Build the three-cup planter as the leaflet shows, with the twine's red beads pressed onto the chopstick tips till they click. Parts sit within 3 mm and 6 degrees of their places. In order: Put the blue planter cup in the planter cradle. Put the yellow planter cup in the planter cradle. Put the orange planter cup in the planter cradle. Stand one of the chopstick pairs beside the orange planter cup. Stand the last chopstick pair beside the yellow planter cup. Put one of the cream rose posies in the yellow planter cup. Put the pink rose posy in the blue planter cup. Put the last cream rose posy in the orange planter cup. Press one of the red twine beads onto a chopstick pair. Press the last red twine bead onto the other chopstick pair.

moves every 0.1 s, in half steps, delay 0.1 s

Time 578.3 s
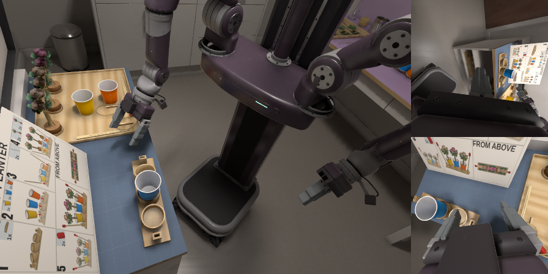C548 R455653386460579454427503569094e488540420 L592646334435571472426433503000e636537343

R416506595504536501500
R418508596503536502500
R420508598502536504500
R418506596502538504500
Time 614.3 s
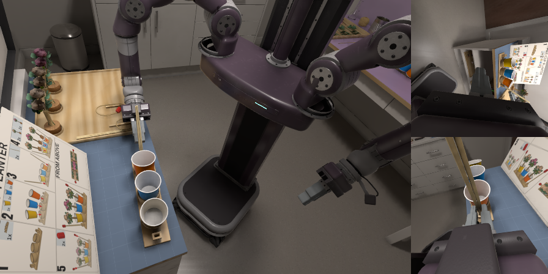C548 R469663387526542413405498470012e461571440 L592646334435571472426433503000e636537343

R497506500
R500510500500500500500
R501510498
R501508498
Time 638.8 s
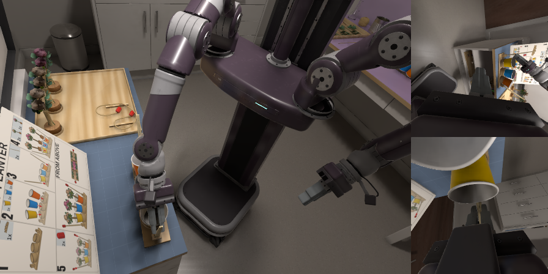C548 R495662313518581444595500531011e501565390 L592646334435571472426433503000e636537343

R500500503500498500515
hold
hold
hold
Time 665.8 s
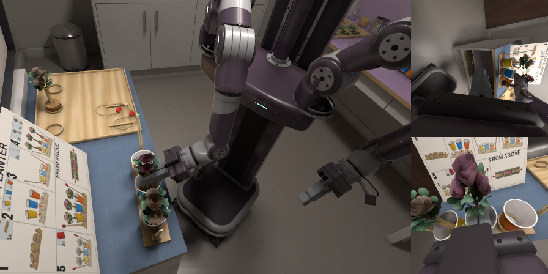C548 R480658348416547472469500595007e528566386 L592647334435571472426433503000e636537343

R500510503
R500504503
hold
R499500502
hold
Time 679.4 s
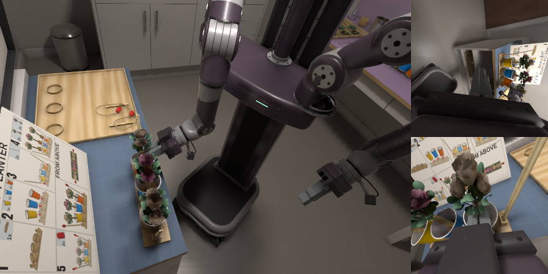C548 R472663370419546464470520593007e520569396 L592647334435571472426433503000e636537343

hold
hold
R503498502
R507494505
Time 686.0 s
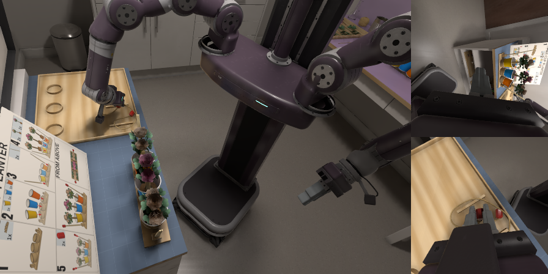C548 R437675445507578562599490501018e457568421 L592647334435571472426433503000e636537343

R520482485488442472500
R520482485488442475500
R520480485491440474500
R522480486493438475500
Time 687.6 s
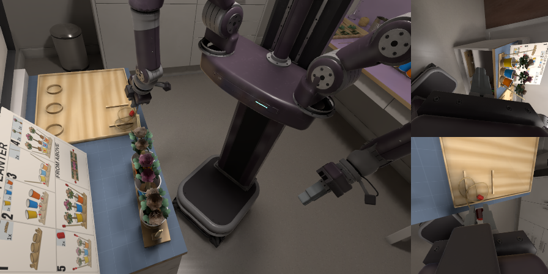C548 R456657429466588532453454575018e479538414 L592646334435571472426433503000e636537343

R522476476513438492500
R522476476516438494500
R521474473517438497500
R519474472517438497500
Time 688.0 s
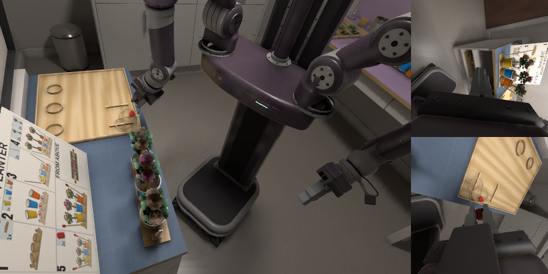C548 R461651423457587523422451538018e487533411 L592647334435571472426433503000e636537343

R519474472520438499500
R521474471522440500500
R520472468523440502500
R520472468524438504500
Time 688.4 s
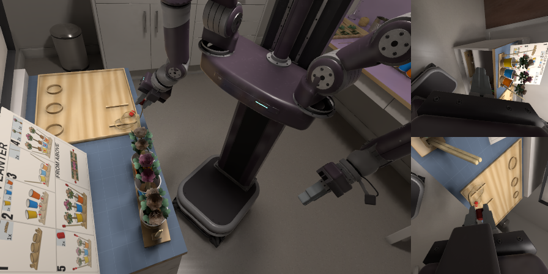C548 R466645416448584514415449490018e495529408 L592647334435571472426433503000e636537343

R521472466524440504500
R520472465525442506500
R521472463529442508500
R522472462529442511500
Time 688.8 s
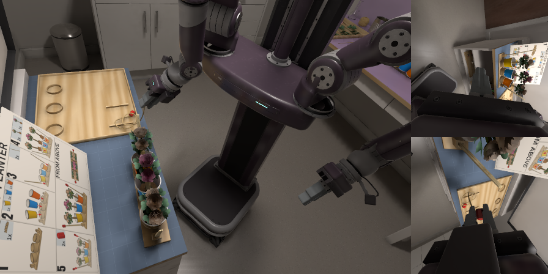C548 R471639408440580504433453443018e503525405 L592647334435571472426433503000e636537343

R521472459528444512500
R521472459528444512500
R522474462528450512500
R521478463525456513500
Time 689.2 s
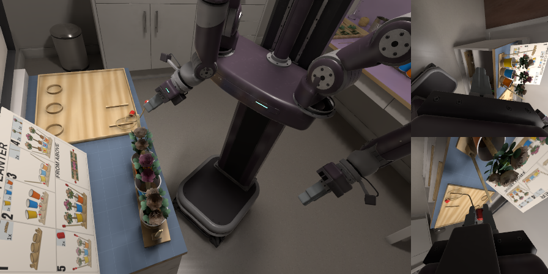C548 R476633399434575494469465412018e513521402 L592647334435571472426433503000e636537343

R516484474520468509500
R510490485513480506500
R505496493505490503500
R500498500
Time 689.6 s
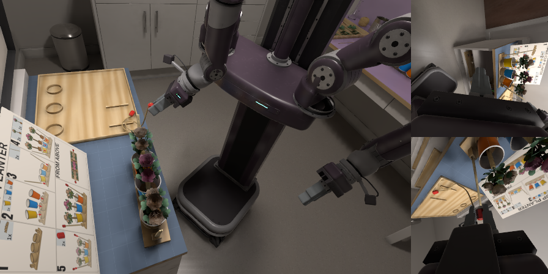C548 R479630393431571489491477403018e519520401 L592647334435571472426433503000e636537343

hold
hold
hold
hold
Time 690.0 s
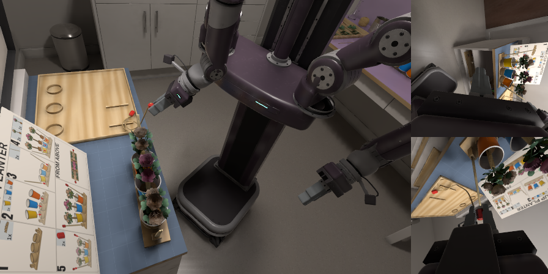C548 R479630393431571489491476403018e519520401 L592647334435571472426433503000e636537343

hold
R498500503
hold
hold
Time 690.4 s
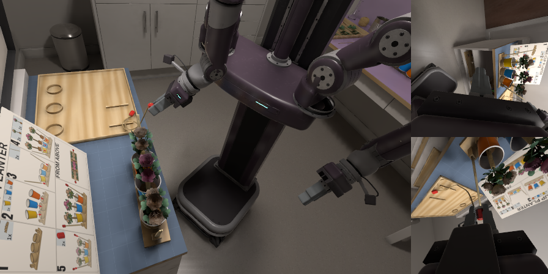C548 R479630393431571489491476403018e519520401 L592647334435571472426433503000e636537343

R499500502
hold
hold
R488500504
R476502503503498500500
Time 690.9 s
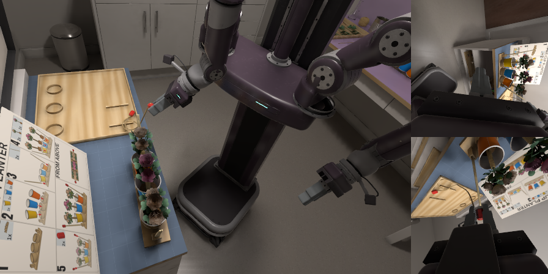C548 R479630393431571489491476403018e519520401 L592647334435571472426433503000e636537343

R466504503
R461506504503498500500
R468508504503498500500
R476508503
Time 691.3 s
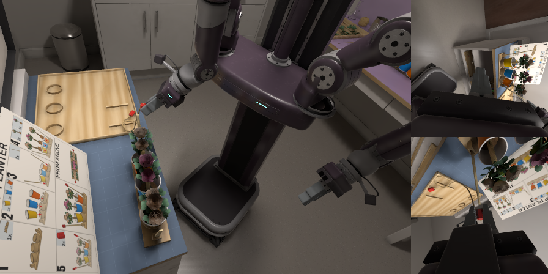C548 R472631394431572490492478403018e512521401 L592647334435571472426433503000e636537343

R484506501
R492506501
R497508500
R500510500
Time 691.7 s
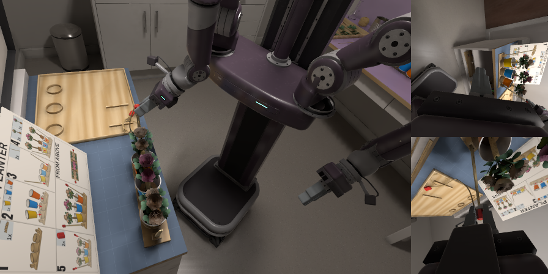C548 R468633393431572490492479403018e509523401 L592647334435571472426433503000e636537343

R500512500
R500510500
R500508500
R500506500
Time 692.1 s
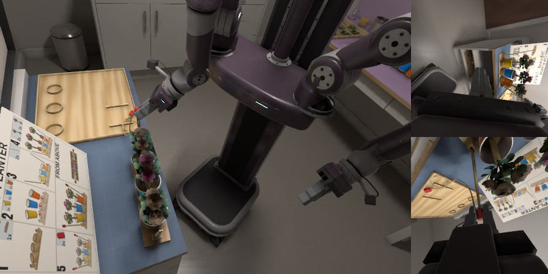C548 R468635393431572490492479403018e508525399 L592647334435571472426433503000e636537343

hold
hold
hold
hold
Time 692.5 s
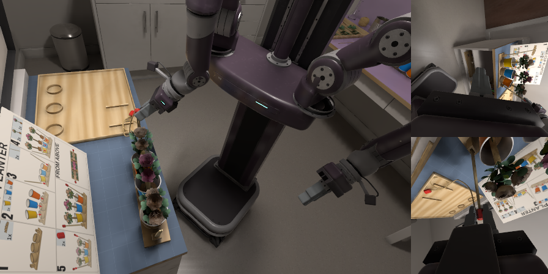C548 R469636393431572490492479403018e508526398 L592647334435571472426433503000e636537343

R500498500502500501500
R501498496504500501500
R502502494504500501500
R502506497
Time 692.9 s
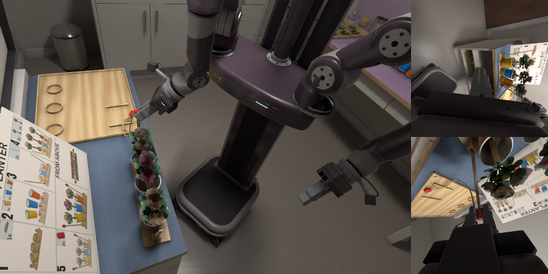C548 R469636392431572491493481402018e509526397 L592647334435571472426433503000e636537343

R501510498
R501512498
R500512500
R500516500501498498500
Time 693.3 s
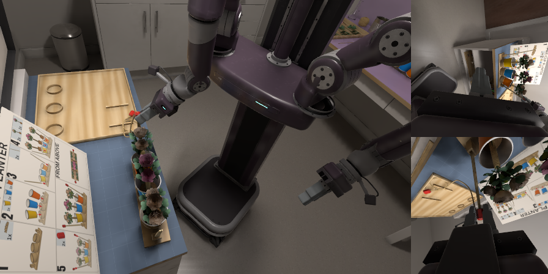C548 R469638391430571492493481402018e509528395 L592646334435571472426433503000e636537343

R501518498
R500520497
hold
hold
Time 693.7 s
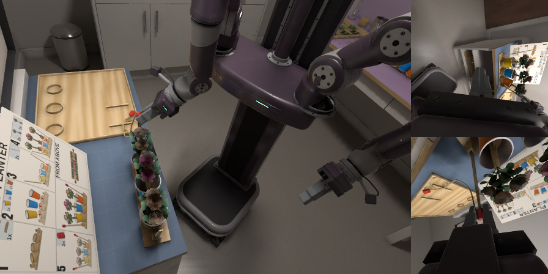C548 R470638391429570491493481402018e510530394 L593646334435570472426433504000e636537343

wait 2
R496514499
R496508502
R495502504
R497496505
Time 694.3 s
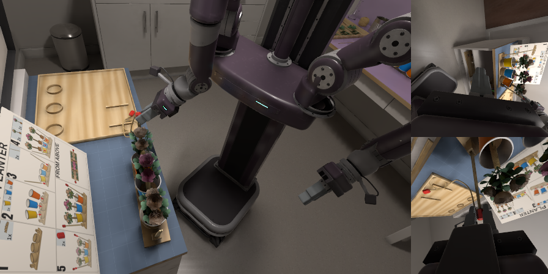C548 R469638391429570491493481402018e510529395 L592647334435570472426433503000e636537343

R498494506
R500494507498500499500
R500498507
R498502506498500499500
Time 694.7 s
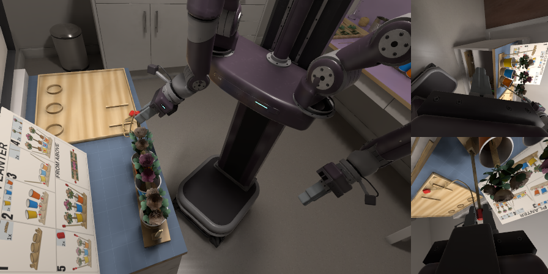C548 R469637391431571491493481402018e509528396 L592647334435571472426433503000e636537343

R498504506
R499504504500500497500
R499504504
hold
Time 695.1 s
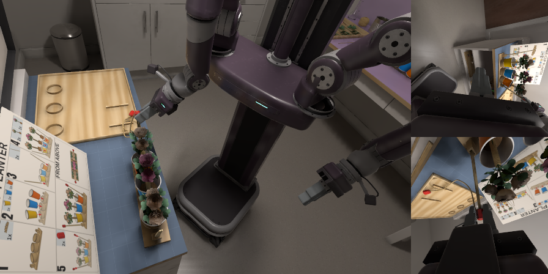C548 R469638392431572490493480402018e508528396 L592647334435571472426433503000e636537343

hold
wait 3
R501500506
hold
hold
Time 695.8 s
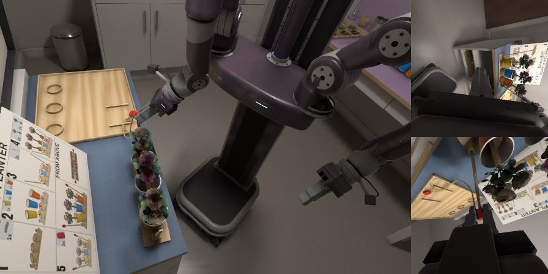C548 R469638392431572490493479402018e508528396 L592647334435571472426433503000e636537343

hold
R499500504500500500518
hold
hold
hold
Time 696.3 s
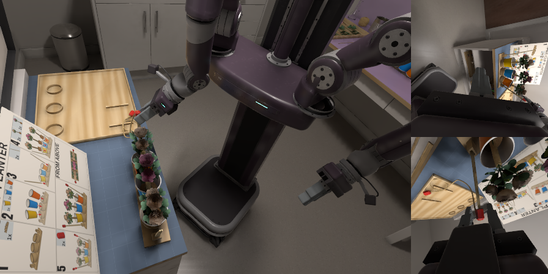C548 R469638392431571489493479403036e508529396 L592647334435571472426433503000e636537343

R500498503
R505494503
R512484504
R523472506
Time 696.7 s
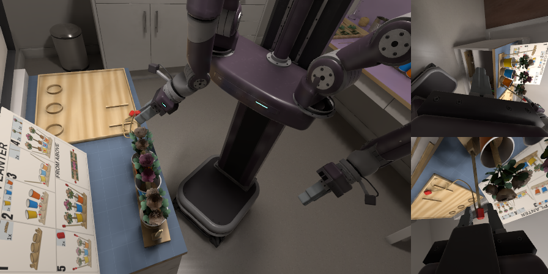C548 R470637392431572490493479402036e509528396 L592647334435571472426433503000e636537343

R528470509497506498500
R527478517491516496500
R522494525484528491500
R509514533476540488500
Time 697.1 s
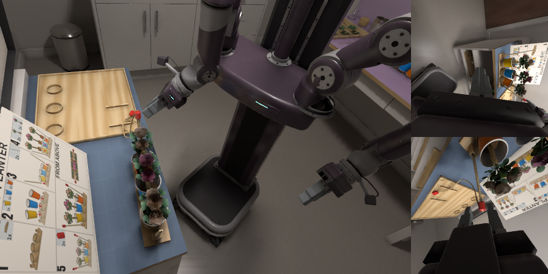C548 R476632395432573492485475405036e515522400 L592647334435571472426433503000e636537343

R497526539472548488500
R490528539472552488500
R487526540472554488492
R486524541471554489500
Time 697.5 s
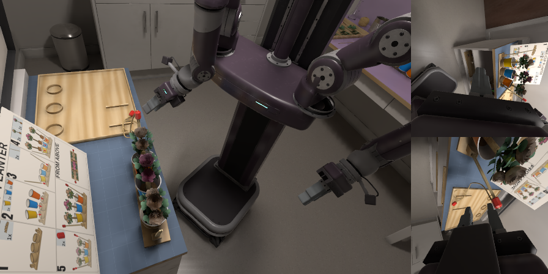C548 R475638403437578501449459424031e512524400 L592646334435571472426433503000e636537343

R484522540471556492497e466510520 Le501500498
R482520539474558492500
R482518536476558493500
R480518535476558496500
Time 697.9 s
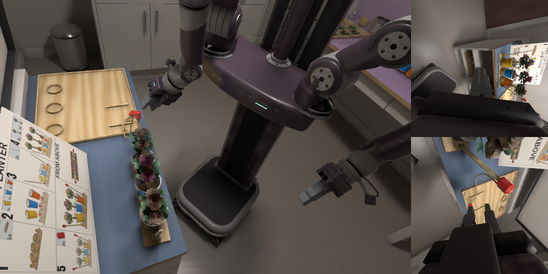C548 R472643411445583509421451463025e504526404 L592646334435571472426433503000e636537343

R480518535477560498500
R480516532478562500500
R481516533480562501500
R481516531480560501500
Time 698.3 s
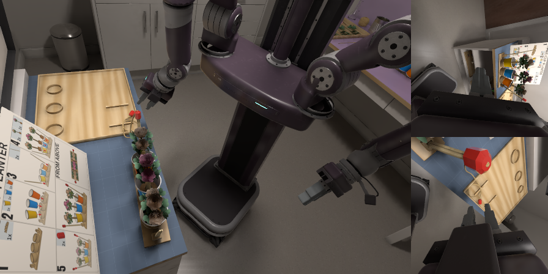C548 R467647418452586519414450512025e496528407 L592647334435571472426433503000e636537343

R482518529482562502500
R482518529485562504500
R482516526485562507500
R483516525487562508500
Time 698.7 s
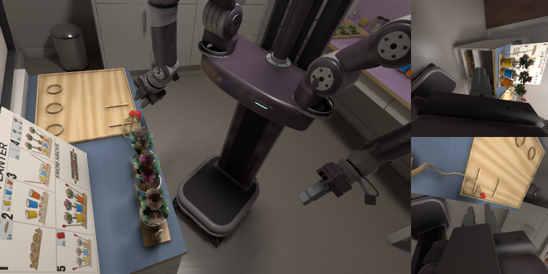C548 R463651424462588528432453557025e488531410 L592646334435571472426433503000e636537343

R483516525487562508500
R484516523489562509500
R484516523492562511500
R485518521492562514500
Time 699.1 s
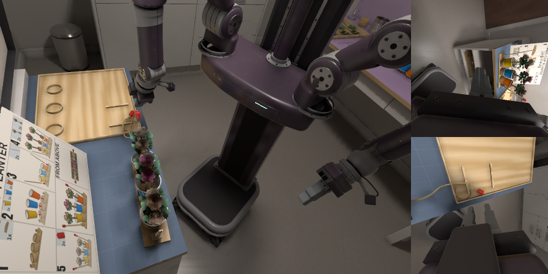C548 R459655429472589536471456585025e481535412 L592646334435571472426433503000e636537343

R485518521494562515500
R486518520497562515500
R486518517496562517500
R487518515497560518500
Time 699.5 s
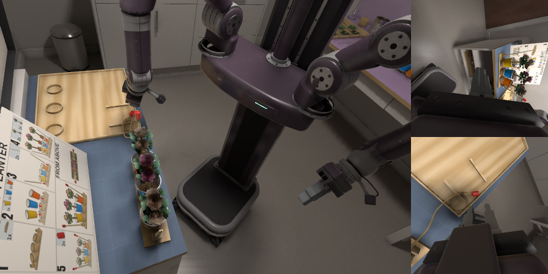C548 R456659433482587545520459589025e475540413 L592646334435571472426433503000e636537343

R487518515501560520500
R489518516502560521500
R490518515502560521500
R489518512504560522500
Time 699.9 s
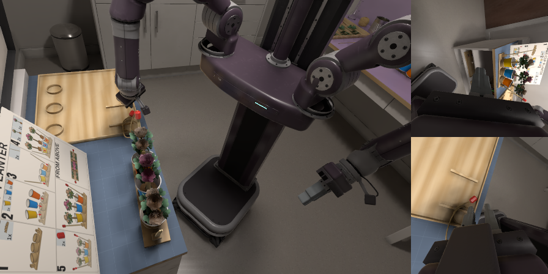C548 R453664436491585552564465568025e469546414 L592646334435571472426433503000e636537343

R489518512507558522500
R489520512510558524500
R490520510510558527500
R493520510510556527500
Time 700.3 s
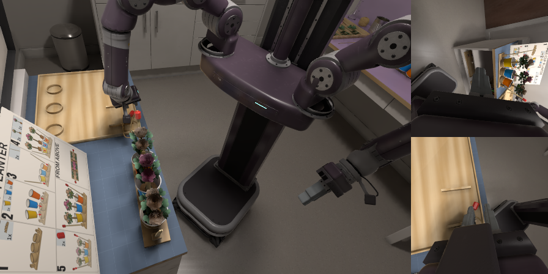C548 R451668438502581559593476529025e465554414 L592646334435571472426433503000e636537343

R494520508510554527500
R494518505512550525500
R495514507511538520500
R497508505508526513500
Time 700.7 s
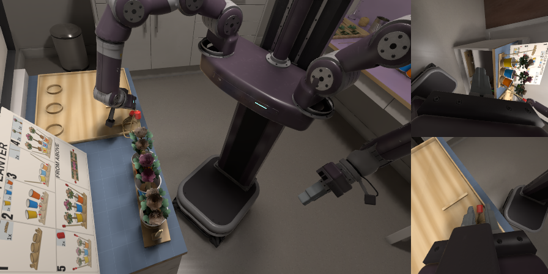C548 R449672439512577563599494488025e462562415 L592646334435571472426433503000e636537343

R498504503504514508500
hold
hold
hold
hold
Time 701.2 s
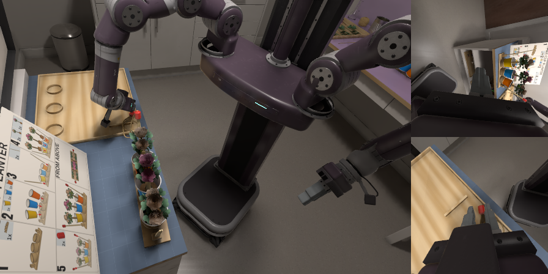C548 R449673440514575564598500479025e461566415 L592647334435571472426433503000e636537343

hold
hold
hold
R501498498
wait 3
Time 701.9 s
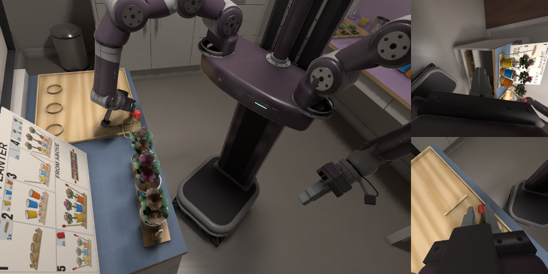C548 R449673439514575564598500479025e461565415 L592647334435571472426433503000e636537343

R503504507
R505512511
R504520515500502503500
R505526518
R506526516500500500500
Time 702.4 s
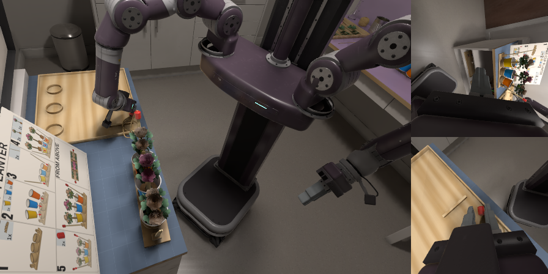C548 R449676441514575564598500479025e460568415 L592647334435571472426433503000e636537343

R502522511
R497514508
R494508505
R493504503
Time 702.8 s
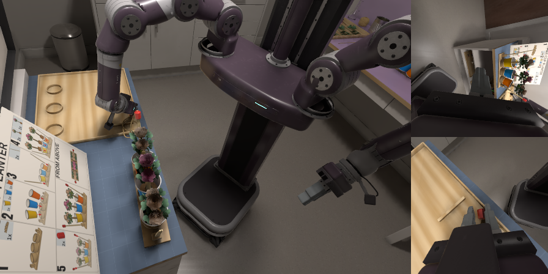C548 R449681444514575564598500479025e459572417 L592646334435571472426433503000e636537343

R492500501
R492502501
R495506504
R498510503
